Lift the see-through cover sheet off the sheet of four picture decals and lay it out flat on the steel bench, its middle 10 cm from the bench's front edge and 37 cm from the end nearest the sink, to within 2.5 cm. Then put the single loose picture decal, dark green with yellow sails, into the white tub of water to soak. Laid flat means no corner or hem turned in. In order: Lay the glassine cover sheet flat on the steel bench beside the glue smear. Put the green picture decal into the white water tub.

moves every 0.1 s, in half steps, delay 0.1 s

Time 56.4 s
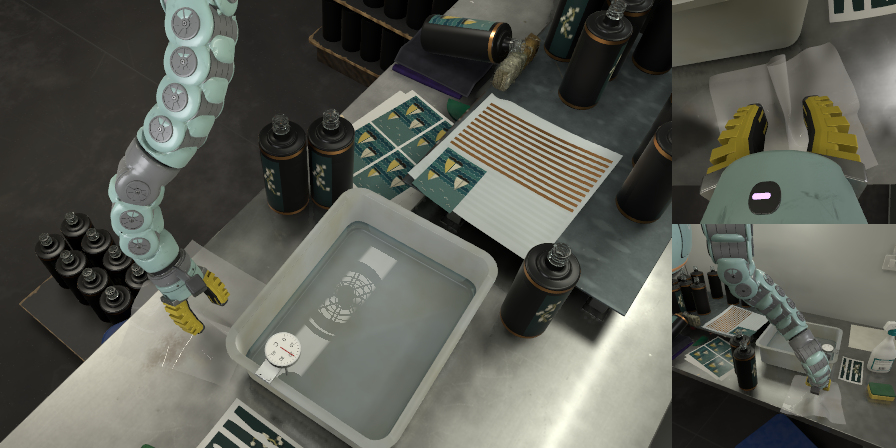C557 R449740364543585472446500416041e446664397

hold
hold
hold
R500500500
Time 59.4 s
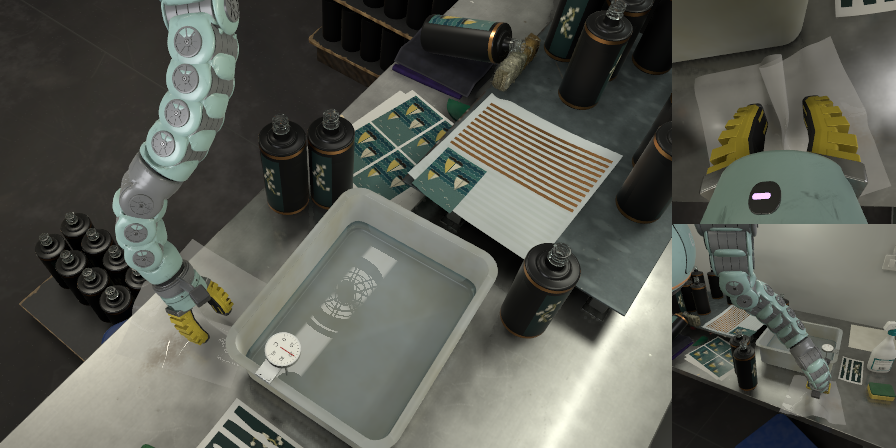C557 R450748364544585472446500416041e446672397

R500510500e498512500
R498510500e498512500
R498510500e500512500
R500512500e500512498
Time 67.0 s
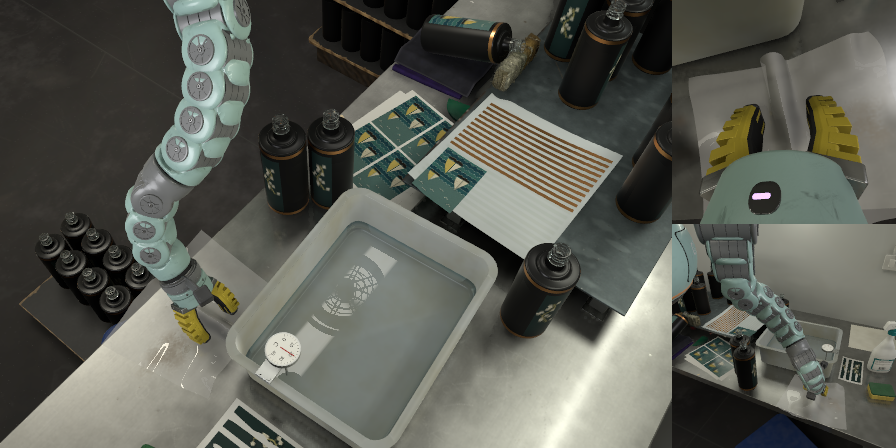C557 R451751365541585467438500421047e450675397

hold
R500500500
hold
hold
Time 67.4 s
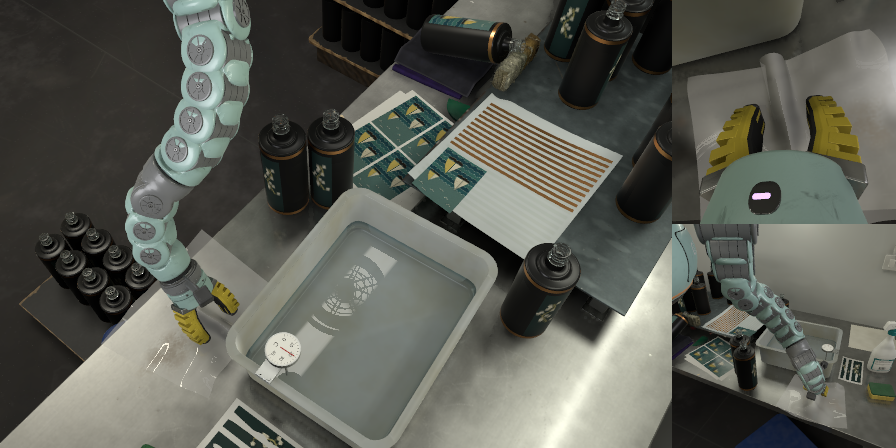C557 R451751365541585467438500421047e450675397

hold
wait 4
R500504500
R500508500
hold
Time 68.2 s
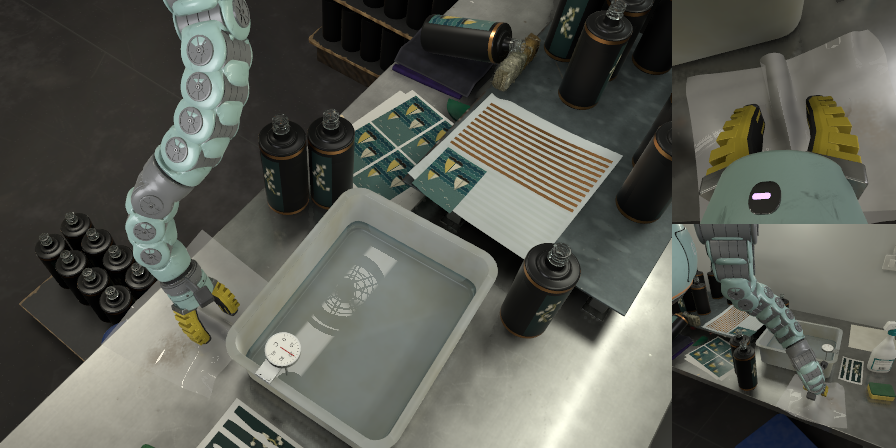C557 R451752365542585467439500421047e449675398

R498506502
hold
R498504502
hold
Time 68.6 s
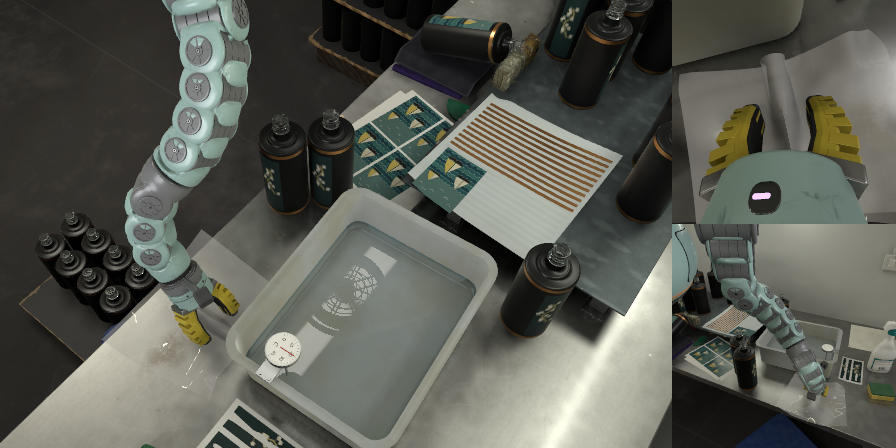C557 R451752365542585467438500421047e449675398

hold
hold
R498504502500500502531
hold
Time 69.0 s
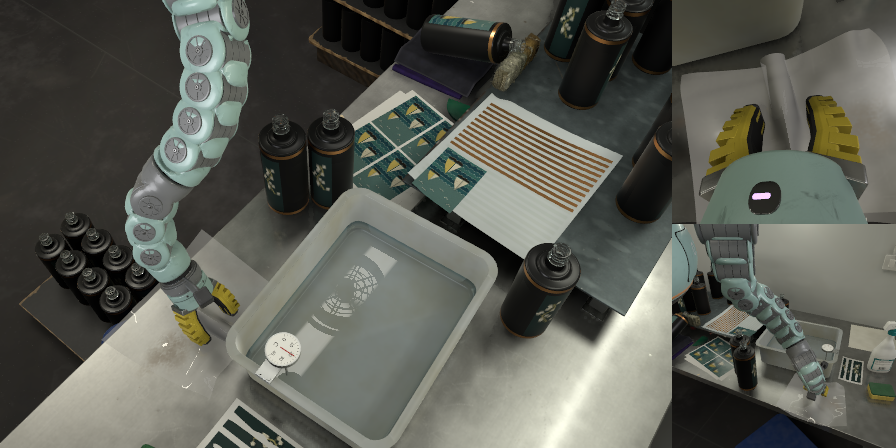C557 R451752365542585467438500421047e449675398

hold
R500504502
hold
hold
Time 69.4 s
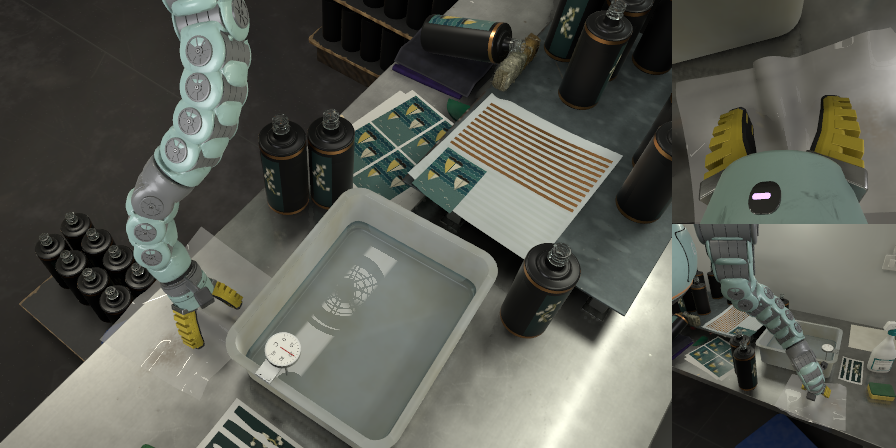C557 R451752365541585467439500421075e449676398

hold
hold
hold
R500502502
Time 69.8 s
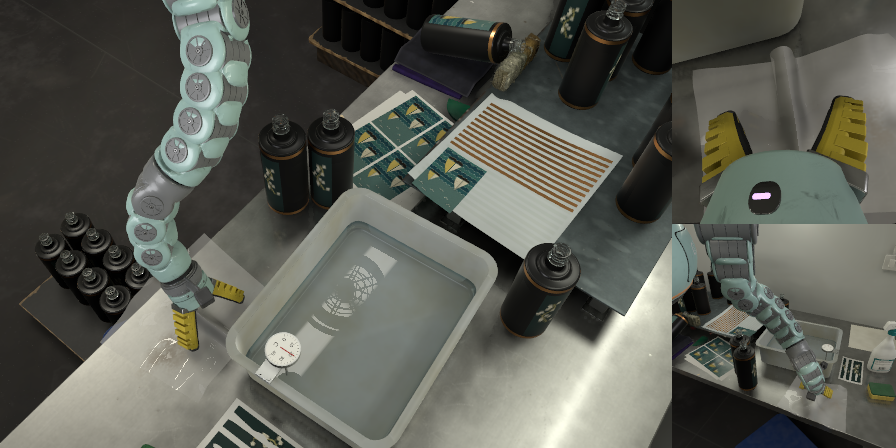C557 R451752365541585467438500421079e449676398

R500504502500502500500
R500504504500504500500
R502504506500506500500
R502504506500506500500
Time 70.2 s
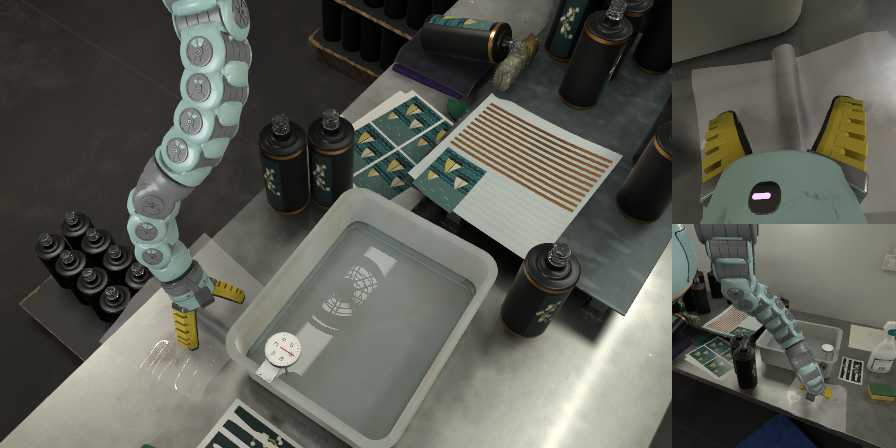C557 R451753366540585466436499423079e450676398

R504506506500506498500
R502504504500506500500
R502504506500504500500
hold
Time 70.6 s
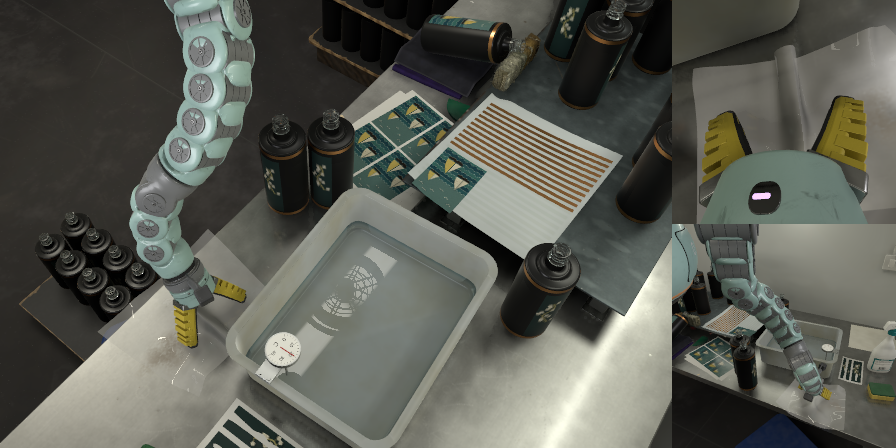C557 R451753367539585465433500425079e451676399

hold
hold
hold
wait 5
R500472500498500502490
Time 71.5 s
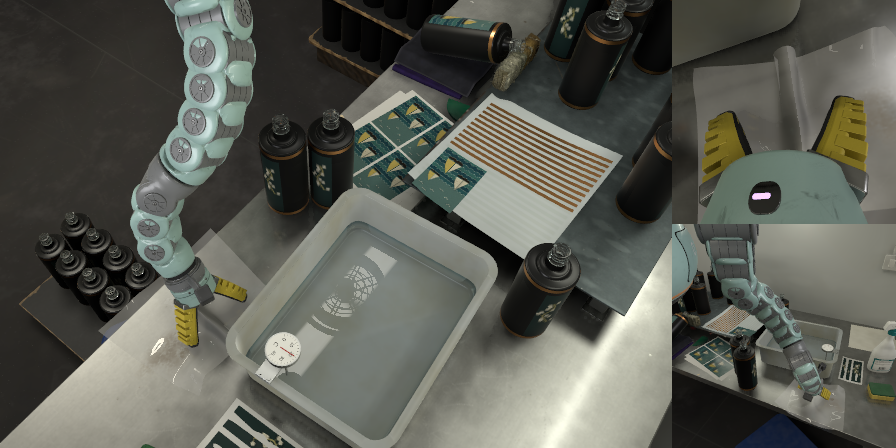C557 R451753367540585465433500425079e451676399

R502446496498500500490
R504446480496494496460
R502464468494486490500
R498482474
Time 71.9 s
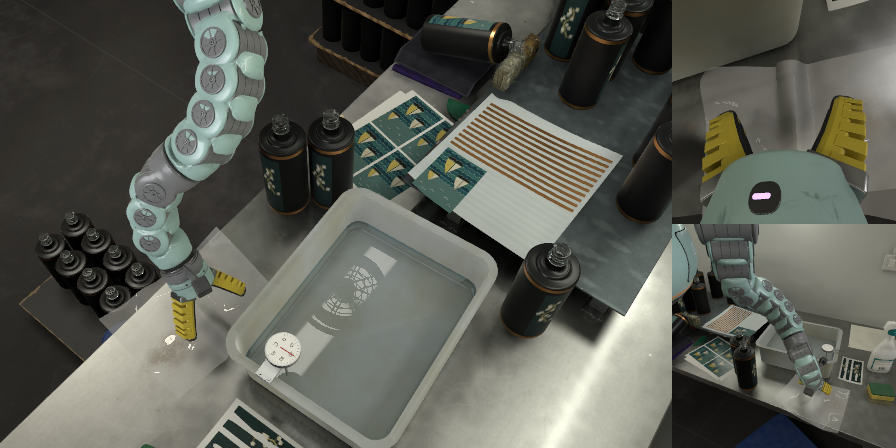C557 R451745365542584464435500424074e453670396

R500492490498494496500
hold
hold
hold
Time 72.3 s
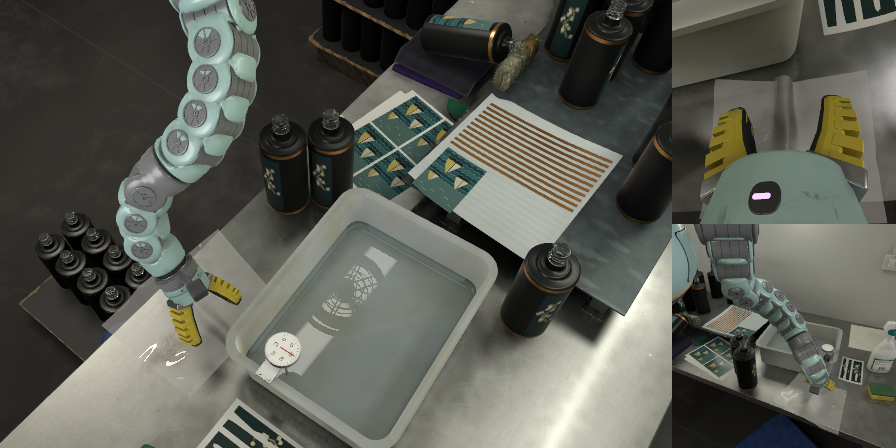C557 R451743363546582465439500421061e451670395

R500500500
hold
R500498498
R498496496
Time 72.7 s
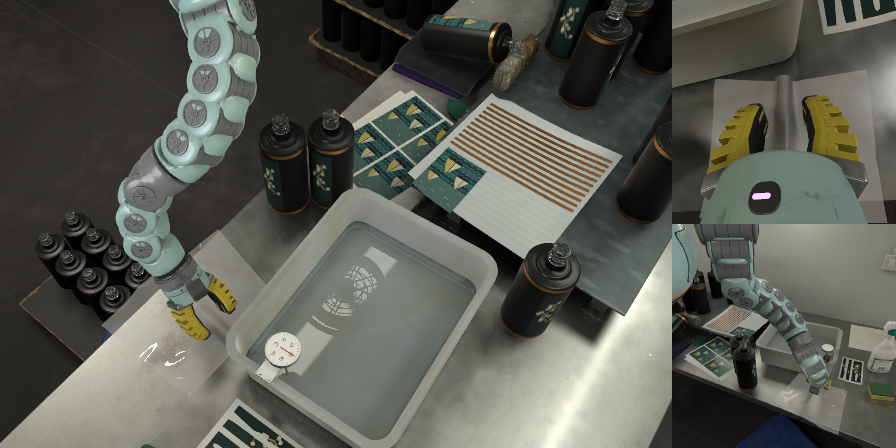C557 R451743363545582465439500421041e451670395

hold
hold
hold
hold
